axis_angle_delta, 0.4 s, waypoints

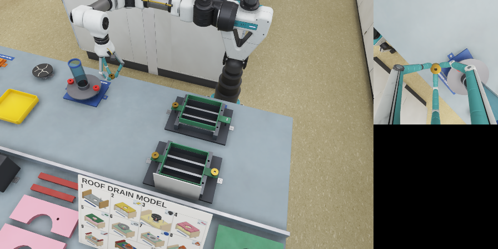R 408 -560 955, 1 0 -100, 38 -93 0, 24, tips 0 -18 198, 16 8 198, -16 8 198. Base. Camera 1179 -15 1861, -55 -11 -83, -27 96 5

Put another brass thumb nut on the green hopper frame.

position: 0.9 10.3 2.8; rotation: -0.01 0.02 1.00 22.1; gripper: 0.9; thumb: 0.0 0.8 -0.3; index: -1.4 -0.6 -0.4; middle: 1.4 -0.7 -0.5
base: 0.0 0.0 0.0
